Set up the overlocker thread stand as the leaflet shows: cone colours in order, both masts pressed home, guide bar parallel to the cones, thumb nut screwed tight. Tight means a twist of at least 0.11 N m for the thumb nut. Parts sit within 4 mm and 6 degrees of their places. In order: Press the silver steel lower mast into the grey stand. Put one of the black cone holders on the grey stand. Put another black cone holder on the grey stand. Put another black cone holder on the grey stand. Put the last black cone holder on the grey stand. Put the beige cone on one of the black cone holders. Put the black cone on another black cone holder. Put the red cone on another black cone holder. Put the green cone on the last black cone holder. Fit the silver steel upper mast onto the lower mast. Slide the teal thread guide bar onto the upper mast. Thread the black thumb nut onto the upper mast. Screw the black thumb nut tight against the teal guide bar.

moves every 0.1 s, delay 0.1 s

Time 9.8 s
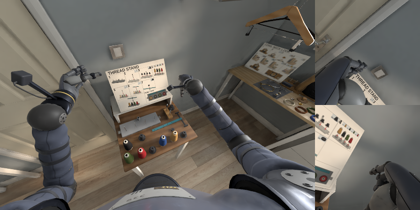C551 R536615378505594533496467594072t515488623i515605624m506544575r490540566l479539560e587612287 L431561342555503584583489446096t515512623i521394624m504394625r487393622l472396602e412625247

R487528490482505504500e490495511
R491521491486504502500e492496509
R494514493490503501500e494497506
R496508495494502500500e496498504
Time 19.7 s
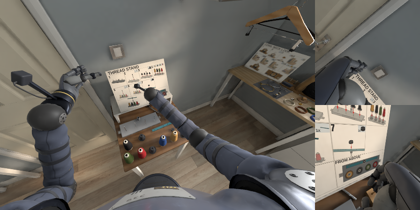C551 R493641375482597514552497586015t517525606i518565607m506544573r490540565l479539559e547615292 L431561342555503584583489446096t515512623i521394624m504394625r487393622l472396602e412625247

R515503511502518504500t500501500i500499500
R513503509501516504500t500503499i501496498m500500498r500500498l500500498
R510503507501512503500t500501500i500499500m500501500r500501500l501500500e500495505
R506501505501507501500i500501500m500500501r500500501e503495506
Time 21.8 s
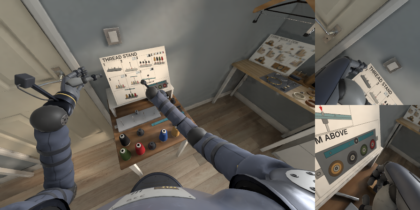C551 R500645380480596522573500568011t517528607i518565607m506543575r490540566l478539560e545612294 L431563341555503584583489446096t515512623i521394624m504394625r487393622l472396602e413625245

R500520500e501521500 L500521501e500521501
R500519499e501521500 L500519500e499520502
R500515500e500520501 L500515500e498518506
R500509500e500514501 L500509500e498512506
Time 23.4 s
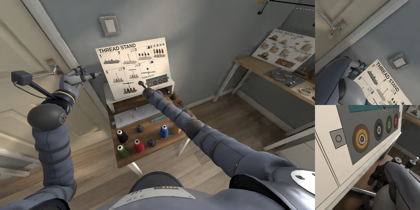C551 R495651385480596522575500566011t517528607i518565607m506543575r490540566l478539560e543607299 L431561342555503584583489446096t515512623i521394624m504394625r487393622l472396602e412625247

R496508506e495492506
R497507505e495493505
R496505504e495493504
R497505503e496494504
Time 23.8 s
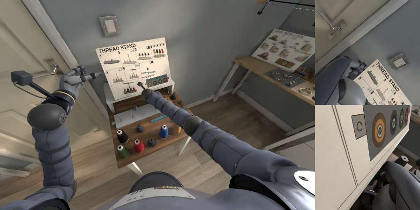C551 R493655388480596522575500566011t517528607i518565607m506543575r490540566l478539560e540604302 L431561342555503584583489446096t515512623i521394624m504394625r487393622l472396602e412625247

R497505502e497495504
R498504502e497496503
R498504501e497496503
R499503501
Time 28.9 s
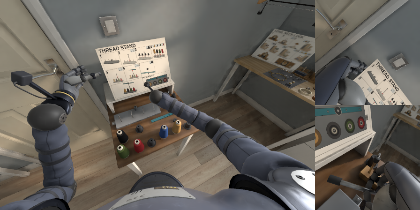C551 R507641370480595522575500566000t518535606i519554608m507545563r490542556l478542551e566607301 L431561342555503584583489446096t515512623i521394624m504394625r487393622l472396602e412625247

Rt502509496i501492495
hold
R499500500
hold
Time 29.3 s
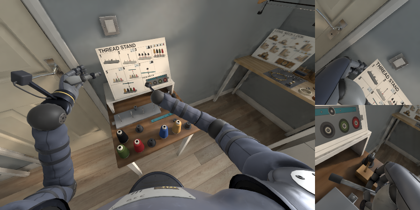C551 R508640368480596522575500566000t518535606i519554608m507545563r490543556l478542551e568607300 L431561342555503584583489446096t515512623i521394624m504394625r487393622l472396602e412625247

hold
R500498500 L500498500
R500493500e500493500 L500494500e500493500
R500487500e500486500 L500487500e500486498
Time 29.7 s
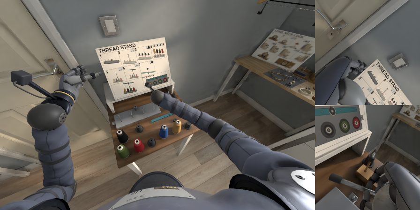C551 R508640368480596522575500566000t518535606i519554608m507545563r490543556l478542551e568607300 L431561342555503584583489446096t515512623i521394624m504394625r487393622l472396602e412625247

R500480500e500480500 L500480499e500480499
R500476499e500478501 L500475499e500478504
R500473500e500478501 L500474500e499477506
R500476500e500479500 L500477500e499478503
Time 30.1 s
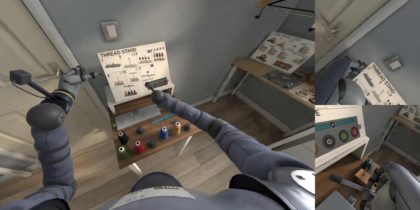C551 R508639368480596522575500566000t518535606i519554608m507545563r490543556l478542551e568606301 L431560342555503584583489446096t515512623i521394624m504394625r487393622l472396602e412625248

R500479500e500479500 L501479500e500479500
R500480500e500479500 L501479499e501479499
R501479500e500479500 L500479499e501479499
R500478500e500479500 L500479500e500479500
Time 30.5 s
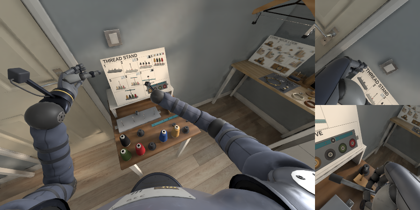C551 R508639368480596522575500566000t518535606i519554608m507545563r490543556l478542551e568606301 L431559342555503584583489446096t515512623i521394624m504394625r487393622l472396602e412625249

R500479500e500479500 L500479500e500479500
R500479500e500479500 L500479500e500479500
R500479499e500479500 L500479500e500479499
R500479499e500479500 L500479500e500479500
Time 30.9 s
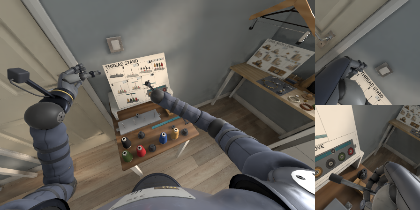C551 R508638368480596522575500566000t518535606i519554608m507545563r490543556l478542551e568606301 L431559341555503584583489446096t515512623i521394624m504394625r487393622l472396602e412625248

R500481500e500480500 L500481500e500480498
R501486500e500481498 L500486500e502482492
R500493500
hold
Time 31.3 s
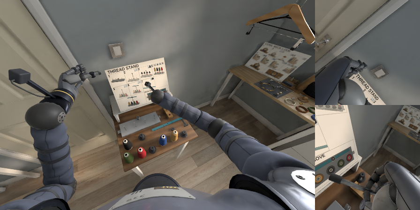C551 R508640368480596522575500566000t518535606i519554608m507545563r490543556l478542551e568607300 L431560342555503584583489446096t515512623i521394624m504394625r487393622l472396602e412625247

L500500500
hold
hold
R501488499
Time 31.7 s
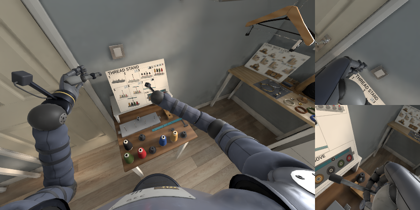C551 R508640368480596522575500566000t518535606i519554608m507545563r490543556l478542551e568607300 L431561342555503584583489446096t515512623i521394624m504394625r487393622l472396602e412625246

R500476499
R500471498501499502500
R498474496503498505500
R496482489506497509500
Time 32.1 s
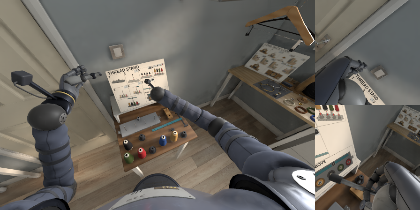C551 R508633368479595522575501567000t518535606i519554608m507545563r490543556l478542551e568605302 L431561342555503584583489446096t515512623i521394624m504394625r487393622l472396602e412625247

R493489482509495512500t500509496e519508487
R493494481510494514500t500510495i502491494e523510483
R494497484510494514500t500509496i502492495
R494499484510494514500
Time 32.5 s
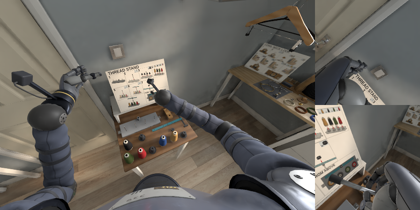C551 R505627362463587531570504572000t518536606i519554608m507545563r490543556l478542551e575608297 L431561342555503583583489446096t515512623i521394624m504394625r487393622l472396602e412625246

R493499483510494515500
R492500482510494515500
R492500481510494514500
R491500479511494514500
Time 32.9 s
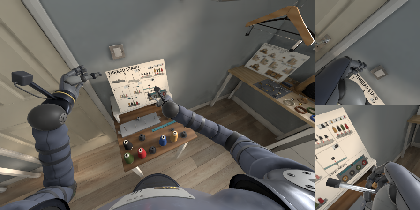C551 R501626355443572539562508578000t517535606i521554607m507545563r490543556l478542551e584613287 L431561342555503583583489446096t515512623i521394624m504394625r487393622l472396602e412625246

R490500479511494515500e518508474
R490501480510493515500t502510495i500491495
R491501482510493514500t502509495i500492496
R492501483510494515500t503511494i501490495
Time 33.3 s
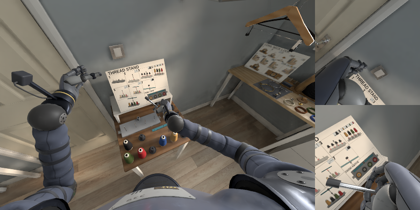C551 R496625347426552542553507585000t517536606i520554607m507545563r490543556l478542551e592617276 L431561342555503584583489446096t515512623i521394624m504394625r487393622l472396602e412625247

R493501485510494515500t502510495i501491495
R494502486510494515500t502512493i502490493
R494502487510494513500t502514492i503488492
R492501485507496509500t502512493i502490494r500500499l500500499e491514468
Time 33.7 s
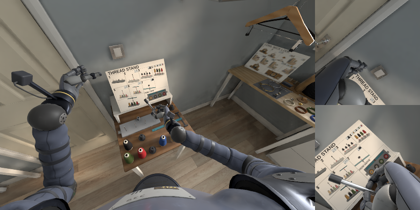C551 R493625340413528541544505590000t518535606i519554608m507545563r490543556l478542551e595621264 L431561342555503584583489446096t515512623i521394624m504394625r487393622l472396602e412625247

R491499483503498505500t501509495i501493496e488513473
R494499488i501493496e493507485
Re498502496
hold
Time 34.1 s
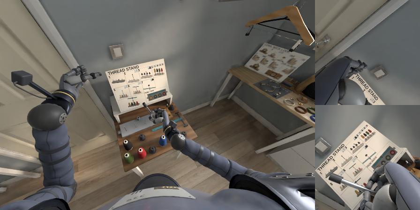C551 R490624334410518539540503592000t518535606i519554608m507545563r490543555l478542550e592625254 L431561342555503584583489446096t515512623i521394624m504394625r487393622l472396602e412625247

hold
R500500500
hold
Li499500500m500507500r500502500
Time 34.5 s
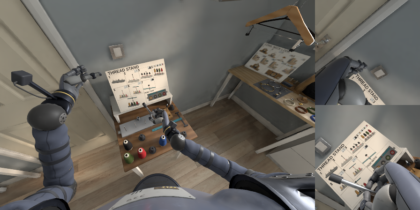C551 R489624334410518539540503592000t518535606i519554608m507545563r490543555l478542550e592625254 L431561342555503584583489446096t515512623i521394624m504394625r487393622l472396602e412625247

Li497500500m500533494r500520501l501508504
Li495500500m501555473r501552487l503537506
Li495500500m502551457r502562458l507561486
Lm502528461r502542447l506554460
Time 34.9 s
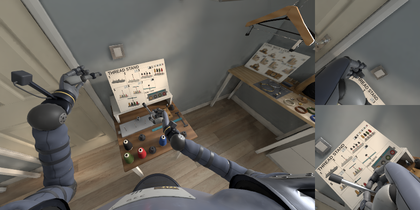C551 R489624334410518539540503592000t518535606i519554608m507545563r490543555l478542550e592625254 L431561342555503584583489446086t515512623i518395624m504428618r488418621l473408608e412625247

Lm501509478l505527456
Lm500503491r501502486l501504474
Lm500500494r500500498l500500491
Lr500500498
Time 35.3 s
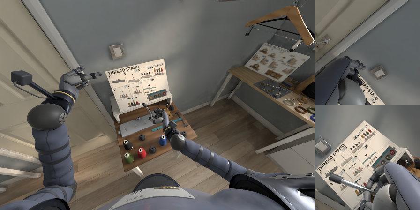C551 R489624334410518539540503592000t518535606i519554608m507545563r490543555l478542550e592625254 L431561342555503584583489446072t515512623i515395624m506457578r490460569l479462565e412625247

L501500500500501501500t500495502i500510502r500499497l500500496
L503502500499504503500t500488502i500517502r500500497
L506504500499507506500t500489501i500516501
L510506500498510509500t500488500i500511500
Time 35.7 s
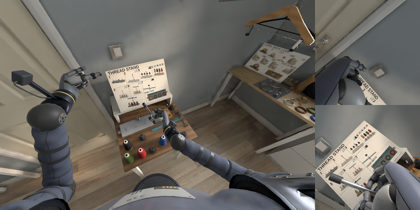C551 R489624334410518539540503592000t518535606i519554608m507545563r490543555l478542550e592625254 L432561342557504582582490444062t515507624i515404626m506456574r490460567l479461561e410625246

L512508500497513511500t500491500i500511500
L513507500498514511500t500489500i500512500
L514508501498514511500t500489500i500511500
L514508501497514512500t500490500i500505500
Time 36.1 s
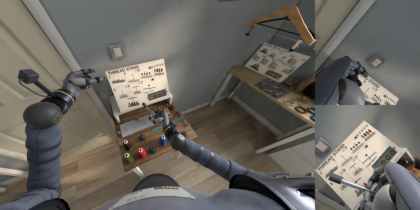C551 R489624334410518539540503592000t518535606i519554608m507545563r490543555l478542550e592625254 L437565341569516571572499431040t515493625i515420626m506456574r490460566l479461560e401620244

L514507501497514512500t500490500i500506500
L514507501498514512500t500491500
L514508501498514512500t500498499i500506499
L514507500497514512500t501485496i502519495m500500498r500499498l501499498
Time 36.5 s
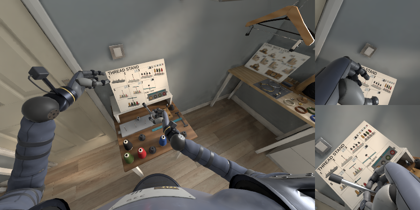C551 R489624334410518539540503592000t518535606i519554608m507545563r490543555l478542550e592625254 L444569341577531555556508417024t515481625i515428626m506456574r490460566l479461560e391613244

L514507501497514511500t500497499i500504499m500501500r500499500l500500499
L515507501497514511500t501485497i502512497m500500498r500500498l500499498
L515508501497514512500t499504502i498490503m500500501r500500501l500500501
L514508501498514512500m500500501
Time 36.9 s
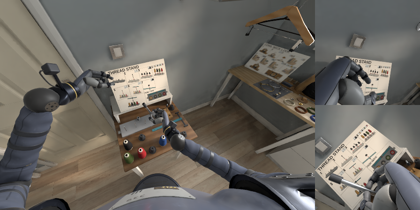C551 R489624334410518539540503592000t518535606i519554608m507545563r490543555l478542550e592625254 L450572341580547537536512407010t516472623i516439623m506457573r490459565l478461559e384604249

L515507501498514511500t499508502i498490502
L515507501497513511500
L515507501497513512500
L516507501498514512500i500499500
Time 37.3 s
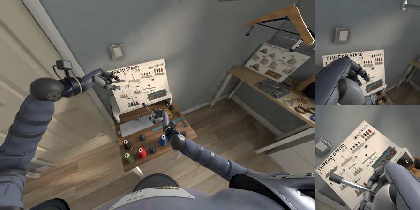C551 R489624334410518539540503592000t518535606i519554608m507545563r490543555l478542550e592625254 L456576341577561519514512402018t515476624i515431625m506457574r490459566l479461560e382598256

L516507501498514512500
L516508501497514511500
L516508501497514511500
L516509501498514512500
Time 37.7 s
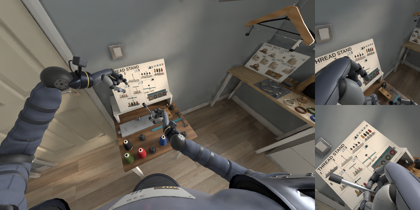C551 R489624334410518539540503592000t518535606i519554608m507545563r490543555l478542550e592625254 L463580341567574501492509401019t515477624i515430625m506457574r490459566l479461560e385594266

L515509500498513512500
L514509500498513511500
L513511499498511510500
L515517497499507506500
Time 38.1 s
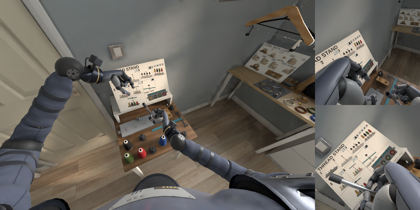C551 R489624334410518539540503592000t518535606i519554608m507545563r490543555l478542550e592625254 L469585340552584486471502404019t515477624i515430625m506457574r490459566l479461560e389590276

L518521496
L516523495
L513520495
L507512497
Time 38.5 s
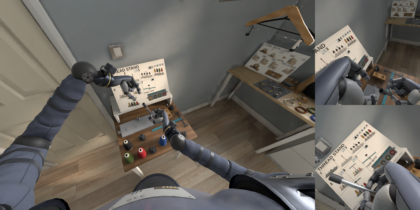C551 R489624334410518539540503592000t518535606i519554608m507545563r490543555l478542550e592625254 L475593339547587482465500406019t515477624i515430625m506457574r490459566l479461560e393593277

hold
hold
L500501499
L504507497501500501500
L509513495503499503500
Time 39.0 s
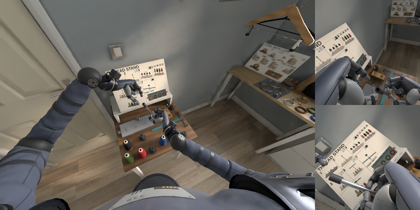C551 R489624334410518539540503592000t518535606i519554608m507545563r490543555l478542550e592625254 L477596338547587482465500406019t515477624i515430625m506457574r490459566l479461560e394595277

L510515495
L509515496
L508514497
L506512498
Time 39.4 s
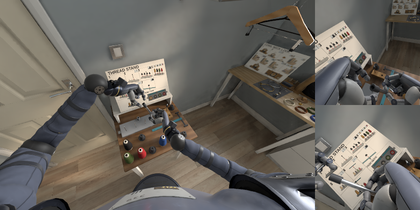C551 R489624334410518539540503592000t518535606i519554608m507545563r490543555l478542550e592625254 L480602336545588485466501406019t515477624i515430625m506457574r490459566l479461560e395598275

L504508499
hold
hold
hold
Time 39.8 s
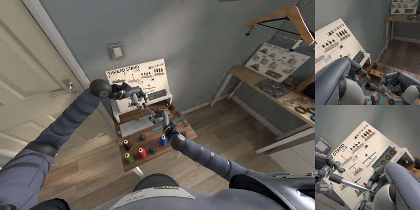C551 R489624334410518539540503592000t518535606i519554608m507545563r490543555l478542550e592625254 L482606336545588485466501406019t515477624i515430625m506457574r490459566l479461560e396600274

Lt500495500i500505500
hold
Lt500495500i500505500
Lt500495500i500506500
Lt500496500i500506500
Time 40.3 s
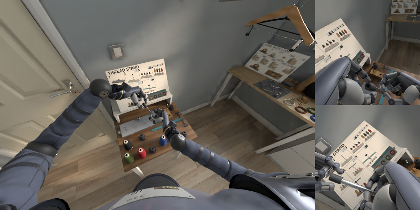C551 R489624334410518539540503592000t518535606i519554608m507545563r490543555l478542550e592625254 L482606336545588485466501406011t515472624i515435626m506457574r490459566l479461560e396600274

Lt500496500i500506500
Lt500496500i501506500
Lt500498500
Lt501487496i502513495m500500499r500500499l500500499
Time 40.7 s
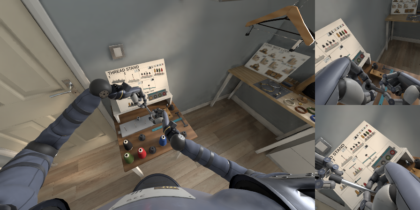C551 R489624334410518539540503592000t518535606i519554608m507545563r490543555l478542550e592625254 L482606336545588485466501406005t515468625i516440626m506457574r490459566l479461560e396600274

Lt503474490i505525488m500500497r500500497l501500497
Lt504464482i507533480
Li507532482m500500497r500500497
Lt504465483i507533482m500500497r500500497l501500497
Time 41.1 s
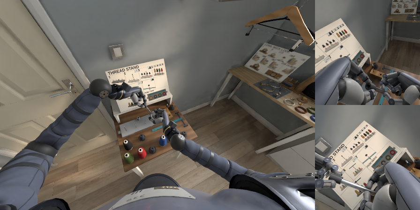C551 R489624334410518539540503592000t518535606i519554608m507545563r490543555l478542550e592625254 L482606336545588485466501406002t515466624i516443625m506457572r490460563l479461557e396600274

Lm500500497
Lm500500497r500500497
Li507534481m500500497r500499497l500500498
hold
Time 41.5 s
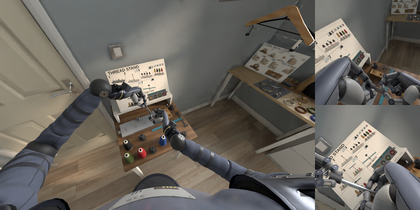C551 R489624334410518539540503592000t518535606i519554608m507545563r490543555l478542550e592625254 L482606336545588485466501406002t516466624i516442625m506456568r490460560l479461554e396600274

Rt501505498i501496498 Lm500500497r500499497l500499498
Rt500501500i500499500
R501500499t500499500i500501500 Lm500500497r500499498
Rt500497499i500503500 Lm500499498l500499499
